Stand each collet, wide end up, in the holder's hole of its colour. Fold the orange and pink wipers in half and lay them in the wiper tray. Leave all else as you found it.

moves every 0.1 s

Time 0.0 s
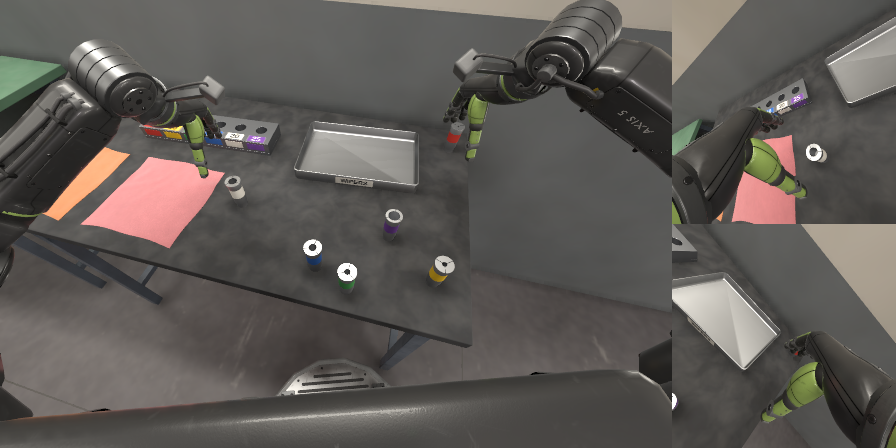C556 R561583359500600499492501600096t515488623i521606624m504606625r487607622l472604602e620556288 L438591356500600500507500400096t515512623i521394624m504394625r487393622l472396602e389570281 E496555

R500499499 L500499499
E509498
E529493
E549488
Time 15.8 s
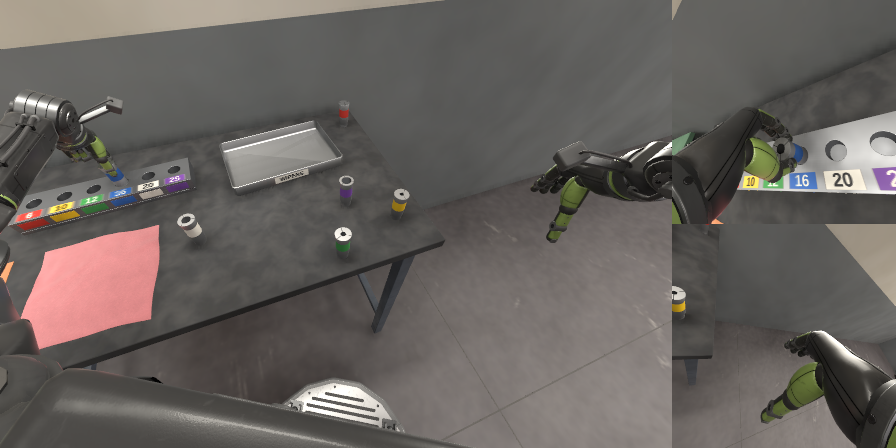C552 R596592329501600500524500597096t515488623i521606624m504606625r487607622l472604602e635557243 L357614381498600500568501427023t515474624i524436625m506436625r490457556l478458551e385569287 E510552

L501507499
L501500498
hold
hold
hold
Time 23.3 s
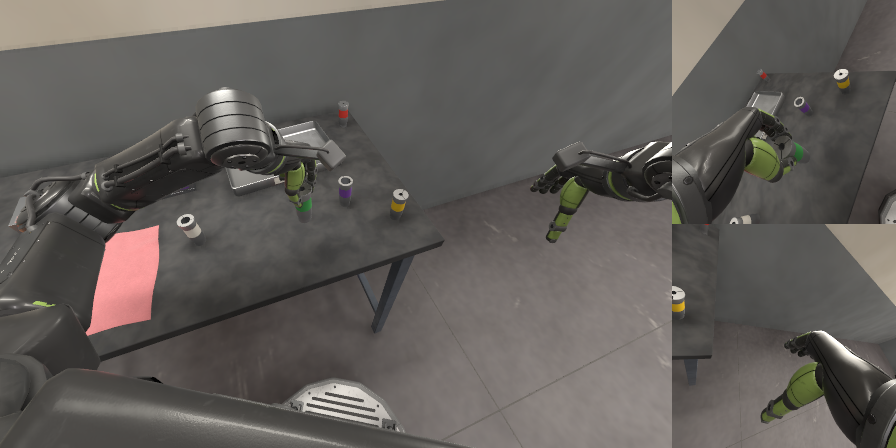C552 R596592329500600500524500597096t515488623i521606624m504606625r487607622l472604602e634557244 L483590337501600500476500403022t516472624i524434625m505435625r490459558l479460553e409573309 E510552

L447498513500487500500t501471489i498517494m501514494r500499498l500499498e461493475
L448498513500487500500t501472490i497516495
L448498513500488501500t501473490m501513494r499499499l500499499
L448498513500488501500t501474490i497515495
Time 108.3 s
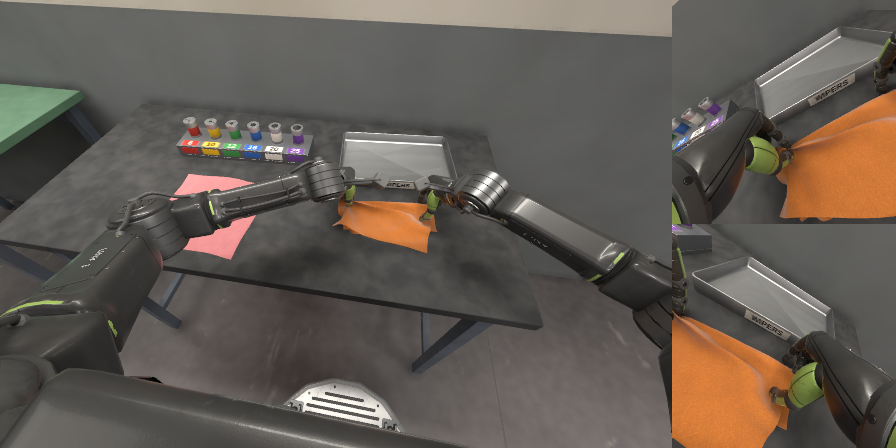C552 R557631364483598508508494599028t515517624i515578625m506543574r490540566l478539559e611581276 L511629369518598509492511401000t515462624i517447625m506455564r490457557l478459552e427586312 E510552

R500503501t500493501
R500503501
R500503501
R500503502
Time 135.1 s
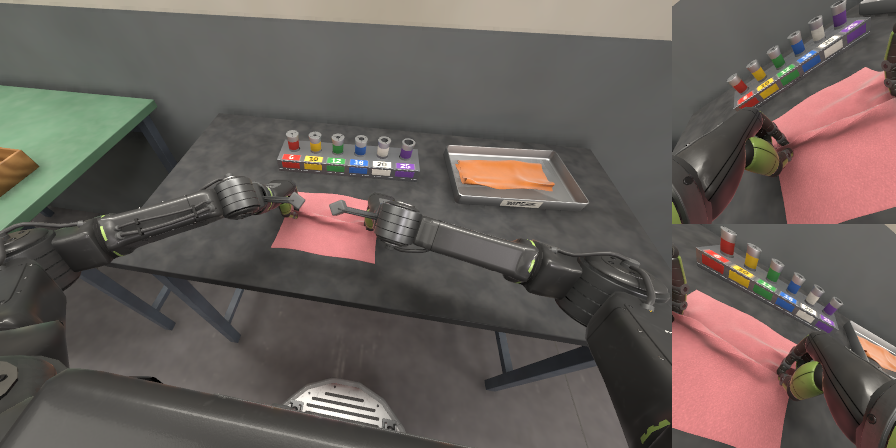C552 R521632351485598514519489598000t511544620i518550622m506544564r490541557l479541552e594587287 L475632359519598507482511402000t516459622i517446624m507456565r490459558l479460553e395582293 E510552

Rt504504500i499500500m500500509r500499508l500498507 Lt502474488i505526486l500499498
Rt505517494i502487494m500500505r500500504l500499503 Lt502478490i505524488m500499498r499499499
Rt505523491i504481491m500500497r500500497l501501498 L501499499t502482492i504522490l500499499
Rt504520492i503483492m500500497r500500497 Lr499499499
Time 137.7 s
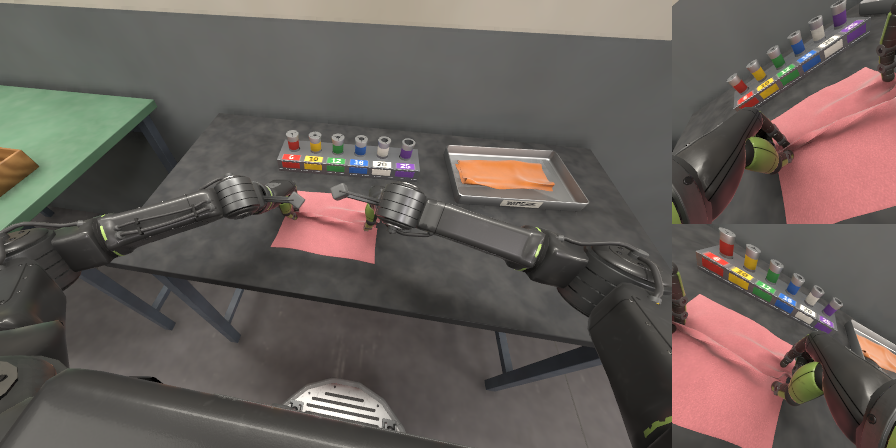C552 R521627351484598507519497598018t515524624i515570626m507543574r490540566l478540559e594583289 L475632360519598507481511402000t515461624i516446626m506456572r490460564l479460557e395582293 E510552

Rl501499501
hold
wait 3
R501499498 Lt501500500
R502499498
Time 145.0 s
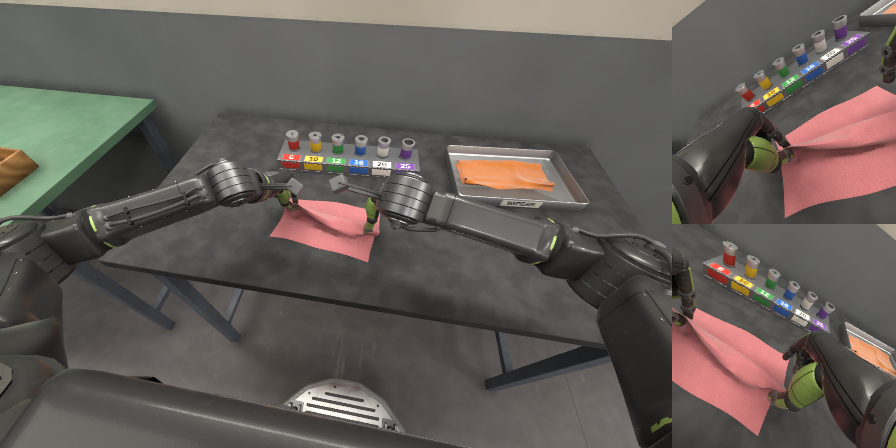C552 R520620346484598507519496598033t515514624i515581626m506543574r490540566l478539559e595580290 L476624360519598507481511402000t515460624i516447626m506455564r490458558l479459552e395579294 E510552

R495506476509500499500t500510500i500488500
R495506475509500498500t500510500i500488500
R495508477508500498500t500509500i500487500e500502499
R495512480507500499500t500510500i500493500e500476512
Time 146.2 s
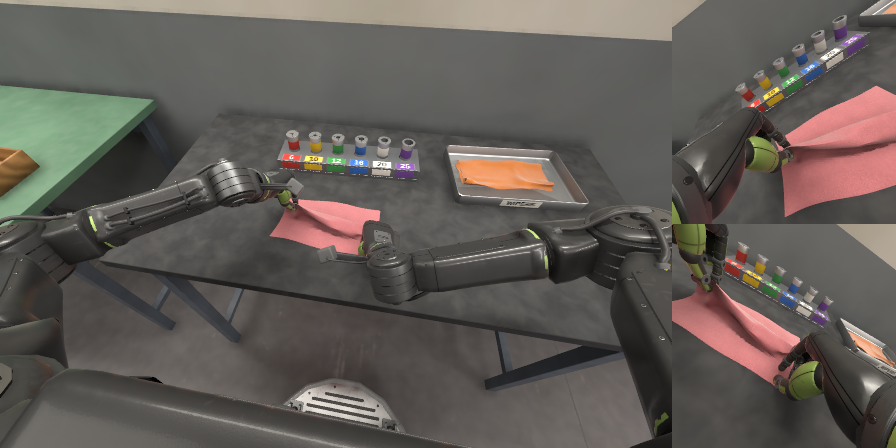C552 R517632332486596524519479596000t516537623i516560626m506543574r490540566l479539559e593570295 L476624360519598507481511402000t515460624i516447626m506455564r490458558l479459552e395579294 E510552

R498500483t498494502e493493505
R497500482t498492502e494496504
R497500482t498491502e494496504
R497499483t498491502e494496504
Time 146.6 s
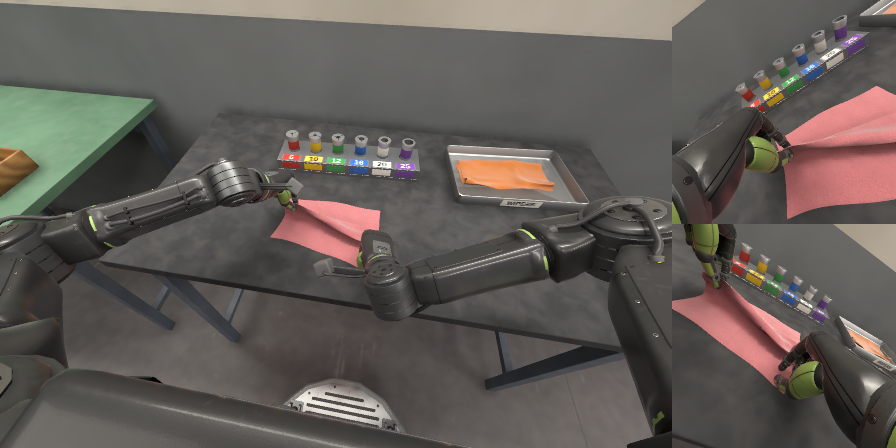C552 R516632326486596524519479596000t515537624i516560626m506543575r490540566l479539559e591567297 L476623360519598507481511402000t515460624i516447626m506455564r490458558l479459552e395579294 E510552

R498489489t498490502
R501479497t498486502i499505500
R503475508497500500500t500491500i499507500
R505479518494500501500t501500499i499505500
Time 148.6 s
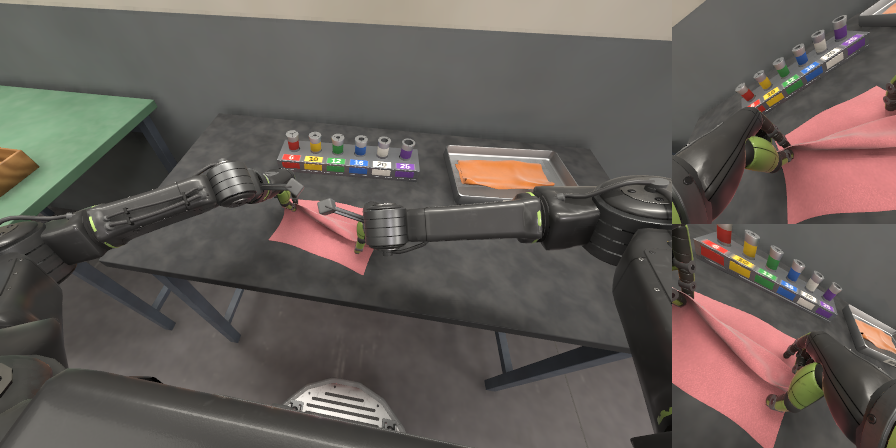C552 R517631342484599506529499596044t515506625i515587626m506543575r490540566l479539559e590561298 L475624360519598507481511402000t515460624i516447626m506455564r490458558l479459552e394579294 E510552

R500503500
Rt500510500i500492500
R501499500t500504500i500497500m500500499
Rt501514498i501486498m500500497r500500497l500501498
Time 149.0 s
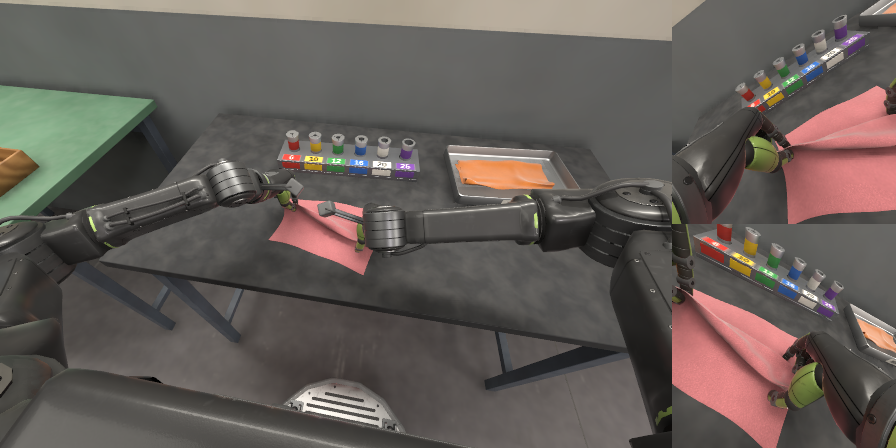C552 R517632342484599506528499596033t515514625i515581626m506543575r490540566l479539559e590562298 L475624360519598507481511402000t515460624i516447626m506455564r490458558l479459552e395579294 E510552

R502499500t500506500i500495500m501500500r499500500l500501500
Rt500509500i500491500m500500501l500500501
R501499500t500502500i500496500m500500501r500500501l500500501
R501499500t501519496i502479495m500500498r500501498l500500498
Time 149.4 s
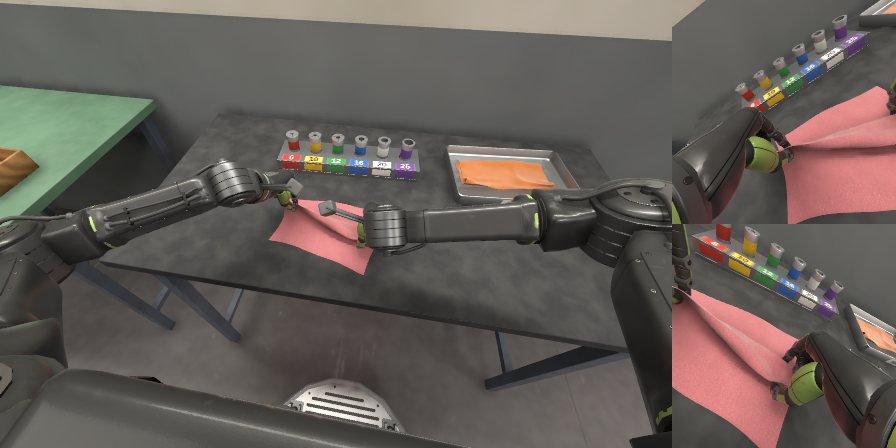C552 R517632343484599506528499596020t515523624i515571626m506543574r490540566l479539560e590562298 L475624360519598507481511402000t515460624i516447626m506455564r490458558l479459552e395579294 E510552

R501498500t503533488i505466487m500500497r500500497
R501498500t504535485i506466484m500500497r500500497l501500497
R501499501t503526488i505477488m500500497r500500497l501501498
Rm500500497r500500497l501501498
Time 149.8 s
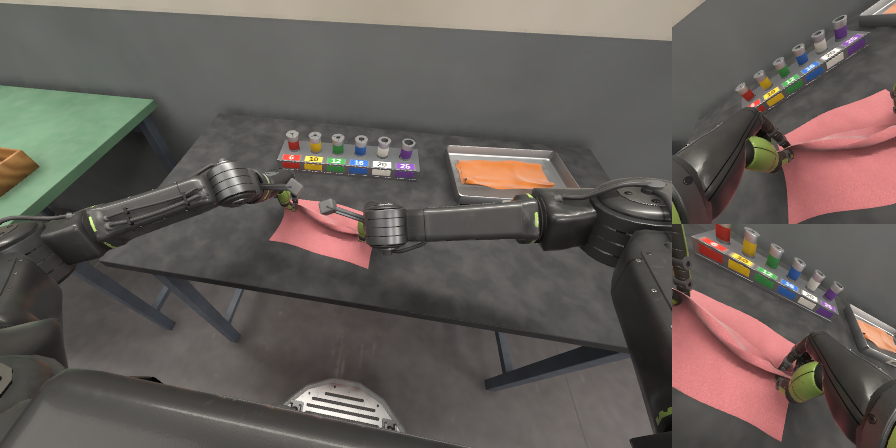C552 R517632343484599506528499596000t516539621i517554621m506543571r490540562l479540556e590562298 L475624360519598507481511402000t515460624i516447626m506455564r490458558l479459552e395579294 E510552

Rt503525488i505477488m500500497r500500497l500500498
R501499499t503526487i505476487m500500497r500500497l500500498
Rt503527487i505474487m500500497l500500498
Rt504528486i506473486m500500497r500501497l500501498
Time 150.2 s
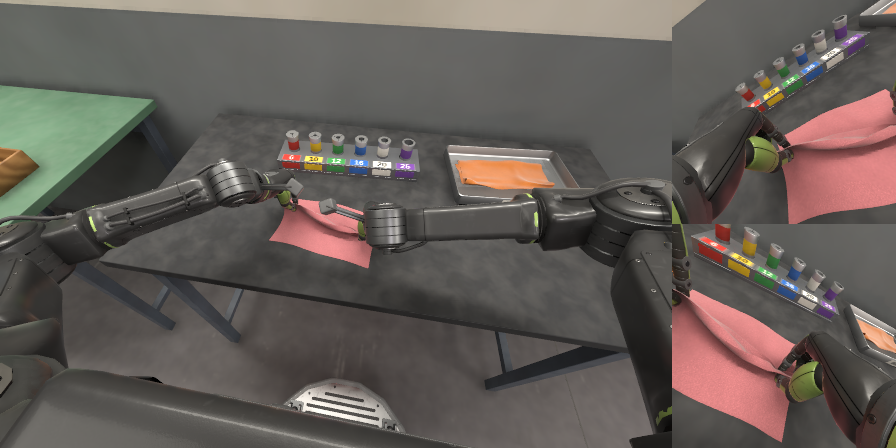C552 R517632344484599506528499596000t516539621i517553622m506543566r490540559l478540553e590562298 L475624360519598507481511402000t515460624i516447626m506455564r490458558l479459552e395579294 E510552

Rt503526488i505475488m500500497l500501498
R501498499t502521492i503481492l500501498
Rt501516495i502486495m500501498r500501499
R501498499t501514496i502489496
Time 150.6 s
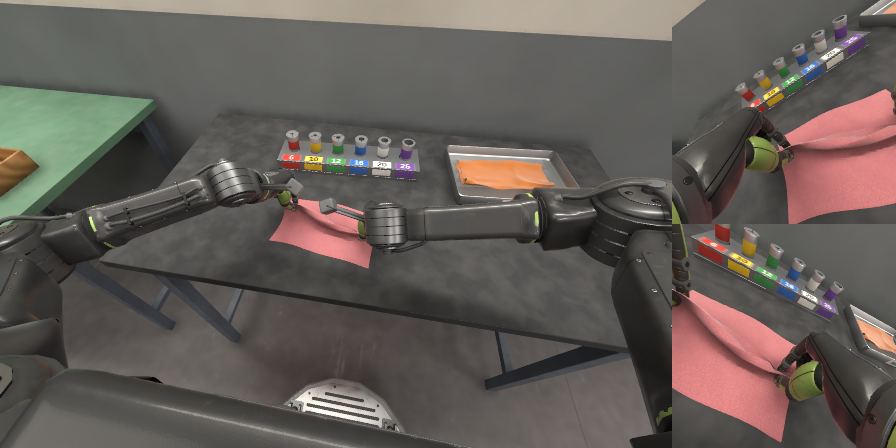C552 R517632344484599506528499596000t516538623i517553624m506544563r490541557l478542551e590562298 L475624360519598507481511402000t515460624i516447626m506455564r490458558l479459552e395579294 E510552

R501498499t500512497i501490497m500501499r500501499
R501497499t501510497i502492497r500501499
R500496499t500509498i501493498
R500493499t500508498r499501499
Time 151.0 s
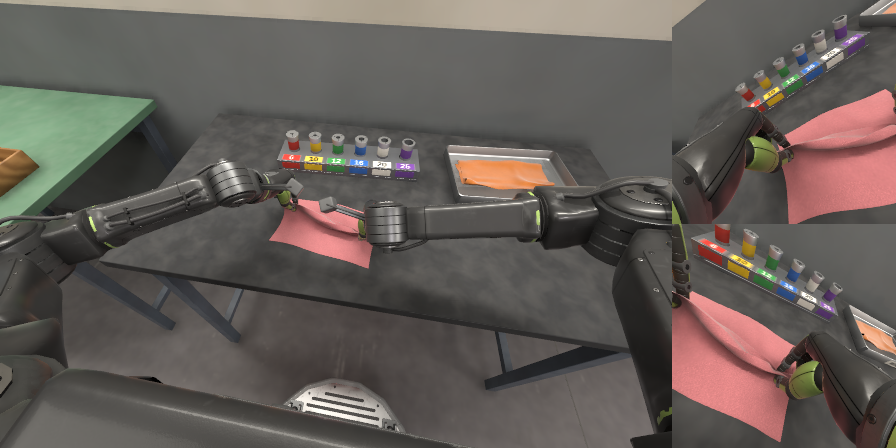C552 R517631344484599506529499596000t516538624i517553624m506545563r490542556l478542551e590561298 L475624360519598507481511402000t515460624i516447626m506455564r490458558l479459552e395579294 E510552

R501487498i500494498 L501498499
R501479499t500507498 L501495499
R501474499 L501491498
R501474499i501494498 L501484498
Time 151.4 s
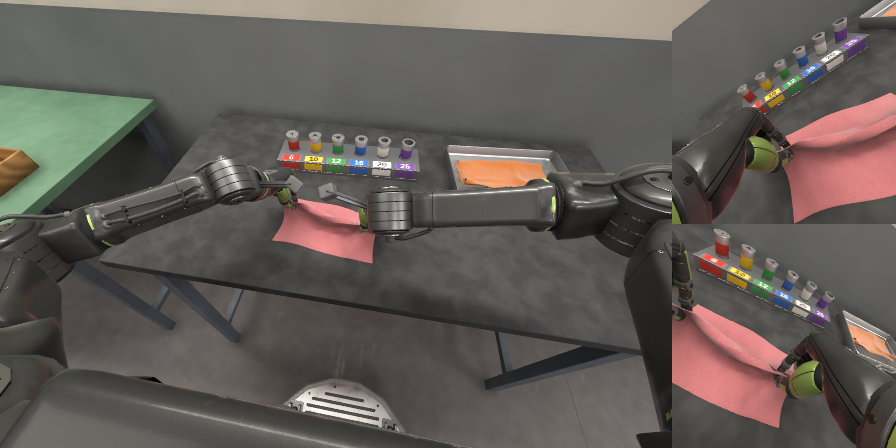C552 R518622344484599506529498596000t515538624i516553625m506545563r489543556l478542551e591557298 L476621359519598507481511402000t515460624i516447626m506455564r490458558l479459552e394579294 E510552

R500477498r500500501 L501480499
R500486498t500506498i501495498 L500486499
R501495499m500500501
hold
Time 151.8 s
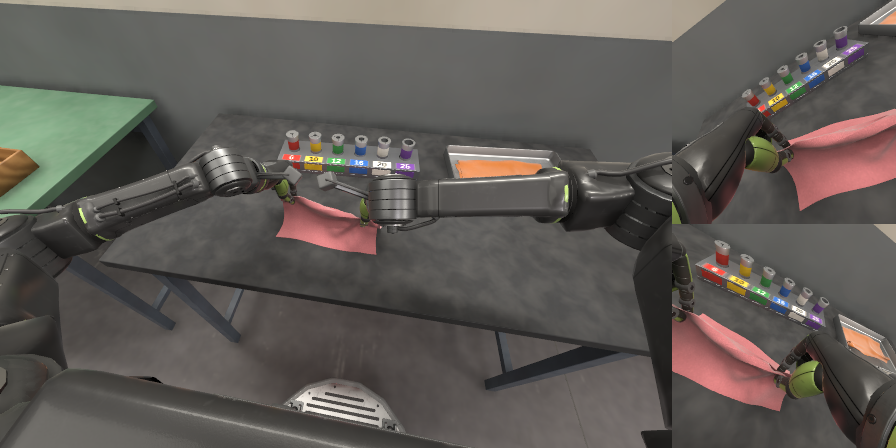C552 R517617343484599506528499596000t515538624i517554624m506545563r490543556l478542551e592553298 L475617359519598507481511402000t515460624i516447626m506455564r490458558l479459552e394577295 E510552

Rl501500501
Ri501495499
R501497499 L501496499
R501485499501501500500 L501484499500501500500e499491504
R501471499 L501471499500502500500e499484506
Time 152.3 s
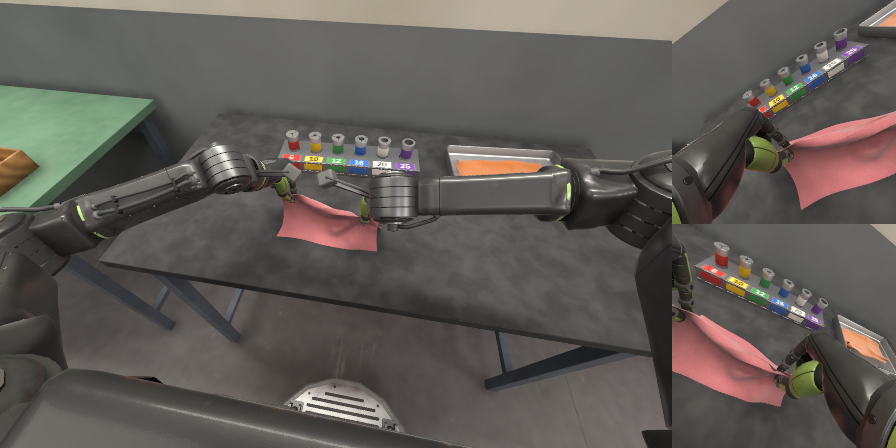C552 R518614344484598507529498596000t515538624i517554625m506545564r490543557l478542552e592552298 L476614359519598507481511402000t515460624i516447626m506455564r490458558l479459552e394575295 E510552

R500462498500501500500i500494498 L500462498500502500500e500484506
R501456499 L501456499500502500500
R503455500500501500500 L503455500500503500500
R506456503 L507456503
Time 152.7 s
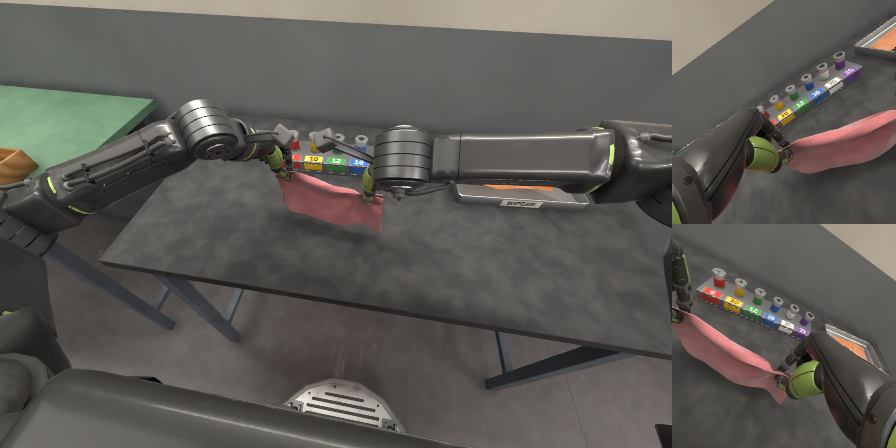C552 R518596344484598507530498595000t515537624i516553625m506545564r490543557l478542552e593542297 L476596360520598507478511403000t515460624i516447626m506455564r490458558l479459552e394568298 E510552

R515462511500499500500 L514461508
R524469520500497500500 L522468514500499501500
R531478526500496500500 L529478519500497501500
R535486529500496501500 L532486521500497500500
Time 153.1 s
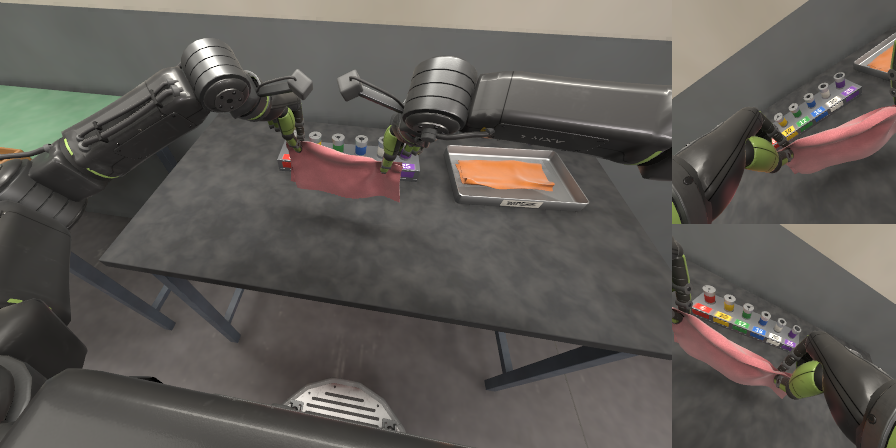C552 R527583352484599506527498596000t515537624i516553625m506545564r490543557l478542552e599536293 L484582366519598507479511403000t515460624i516447626m506455564r490458558l479459552e405564308 E510552

R536490531500496501500 L533490522500497500500
R535491530500495500500 L533491522501496500500e537493520
R535491530501495499500 L533491522501496500500e538490518
R535491530501496500500 L532491522501497500500
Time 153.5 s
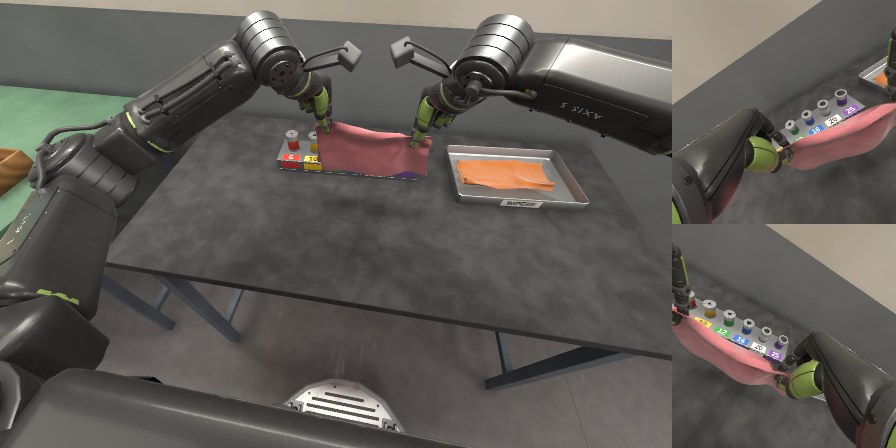C553 R542579366484599505520499598000t515537624i516553625m506545564r490543557l478542552e604537289 L498579377518598507484510402000t515460624i516447626m506455564r490458558l479459552e420560317 E510552

R535491530501496500500 L533491522501497500500
R535491531501496500500 L533491522501497499500
R535491531500496500500 L533491522500497499500
R533491530500496500500 L532491521500497500500
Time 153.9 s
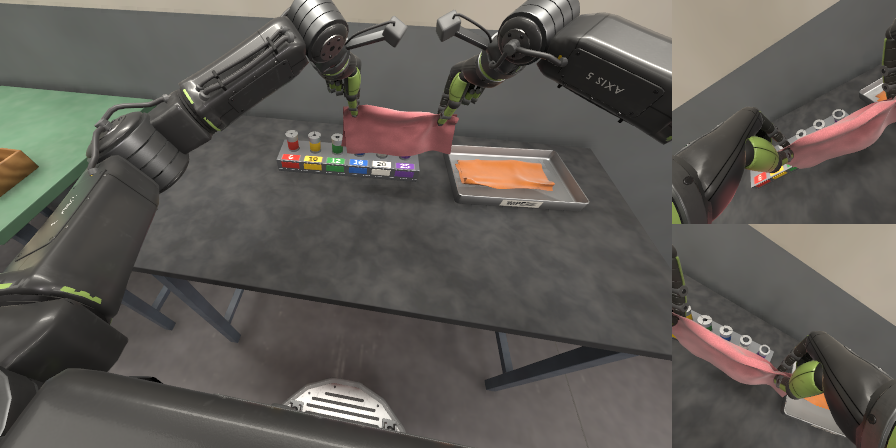C553 R558576381483598503514499599000t515537624i516553625m506545564r490543557l478542552e603539289 L513576387518598507488510401000t515460624i516447626m506455564r490458558l479459552e438556322 E510552

R529492526501496499500 L528492519501497500500
R523493520501497499500 L522494515
R512495510 L511496507
L502498501
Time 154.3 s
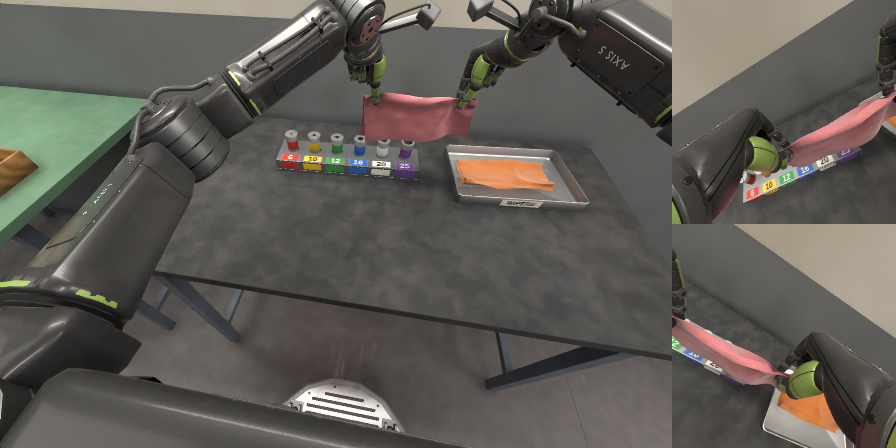C553 R567573390482598503509499600000t515537624i516553625m506545564r490543557l478542552e598539292 L523573394518598508490510401000t515460624i516447626m506455564r490458558l479459552e451552322 E510552

hold
hold
hold
L499499499
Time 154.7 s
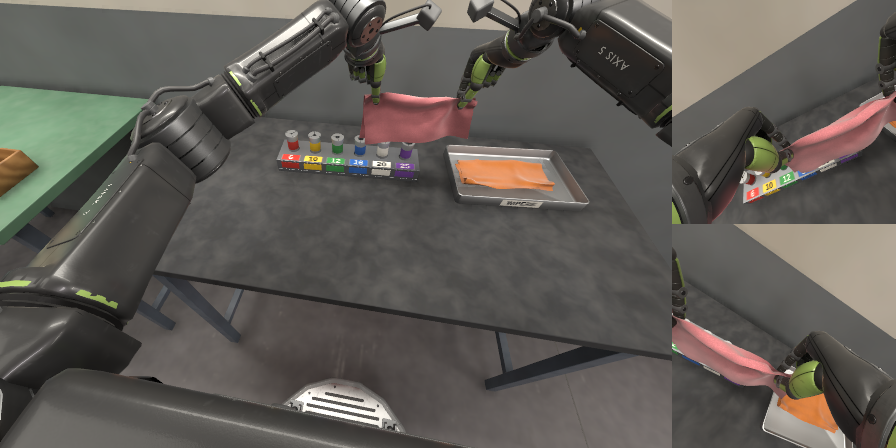C553 R568573390483598503509498600000t515537624i516553625m506545564r490543557l478542552e599539292 L523573394518598509491511401000t515460624i516447626m506455564r490458558l479459552e452552323 E510552

R499499499 L498499499
R498499499 L497498499
hold
hold
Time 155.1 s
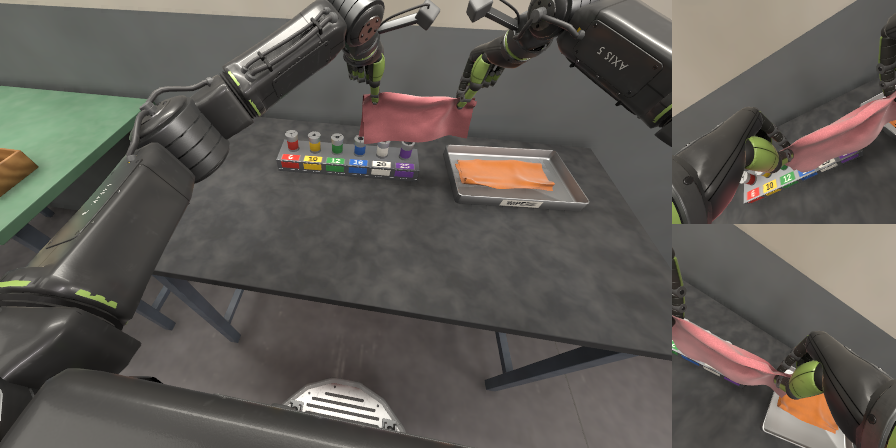C553 R567573390483598503509498600000t515537624i516553625m506545564r490543557l478542552e599539292 L522573394518598509491511401000t515460624i516447626m506455564r490458558l479459552e451552323 E510552

L499499499
hold
hold
hold
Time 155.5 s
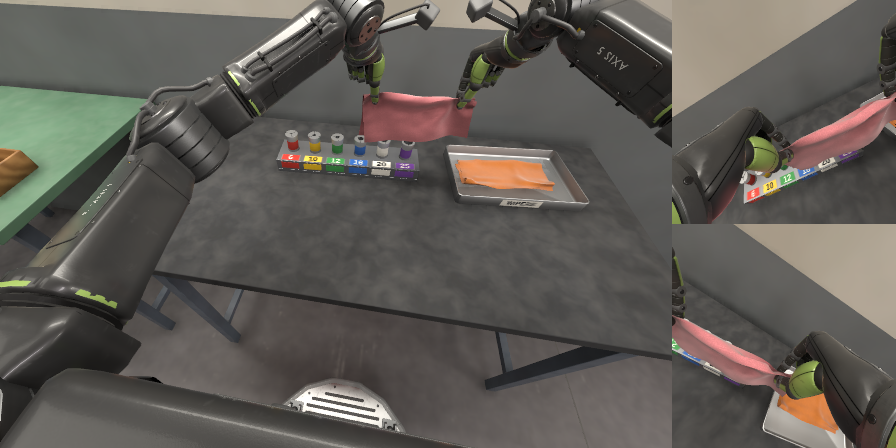C553 R567573390483598503509498600000t515537624i516553625m506545564r490543557l478542552e599539292 L522573394518598509491511401000t515460624i516447626m506455564r490458558l479459552e451552323 E510552

hold
hold
hold
hold
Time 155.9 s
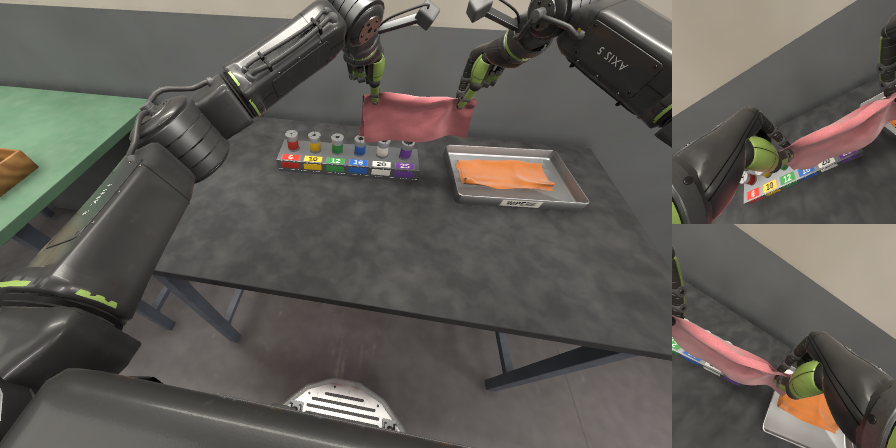C553 R567573390483598503509498600000t515537624i516553625m506545564r490543557l478542552e599539292 L522573394518598509491511401000t515460624i516447626m506455564r490458558l479459552e451552323 E510552

hold
hold
hold
hold
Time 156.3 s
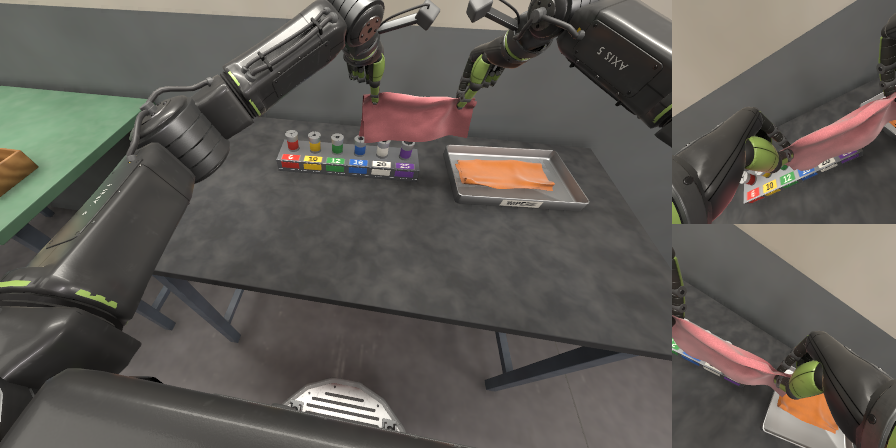C553 R567573390483598503509498600000t515537624i516553625m506545564r490543557l478542552e599539292 L522573394518598509491511401000t515460624i516447626m506455564r490458558l479459552e451552323 E510552

hold
hold
B502497500
B505489500
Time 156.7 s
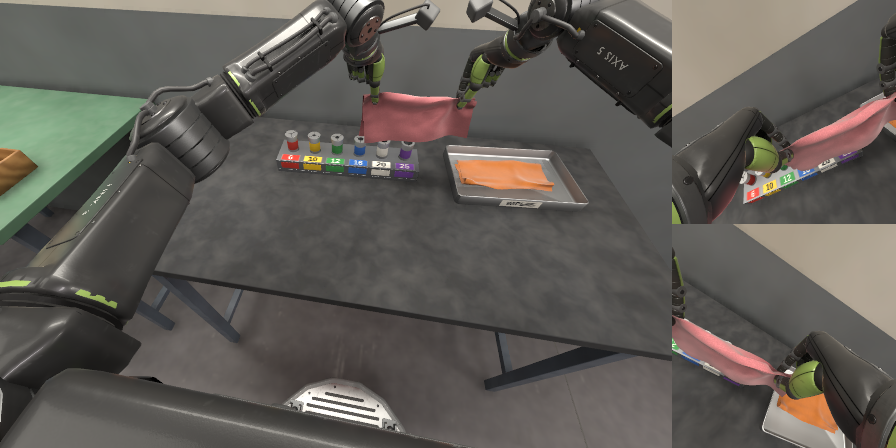C552 R568573390483599503509498600000t515537624i516553625m506545564r490543557l478542552e599539292 L523573395518598509491511401000t515460624i516447626m506455564r490458558l479459552e452552323 E510552

B510480500
B515471501
B520462501
B523455501
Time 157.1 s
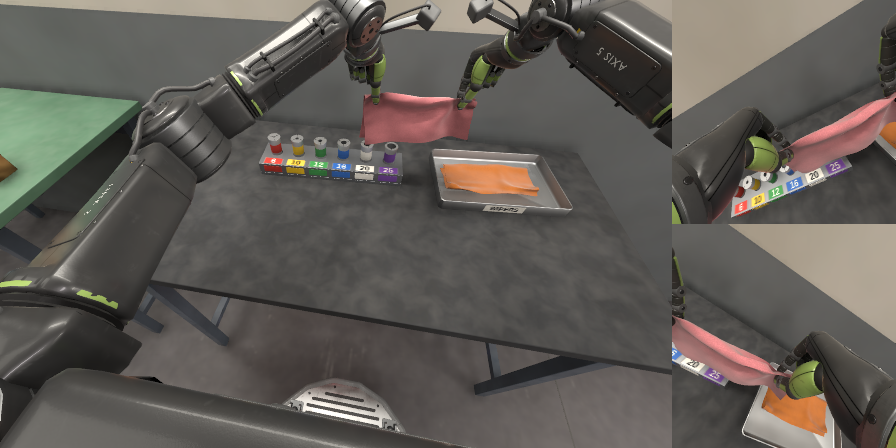C552 R568573391483599503510498600000t515537624i516553625m506545564r490543557l478542552e597539292 L523573395518598509491511401000t515460624i516447626m506455564r490458558l479459552e450552322 E510552

B526450501
B528446501
B530443501
B530441501
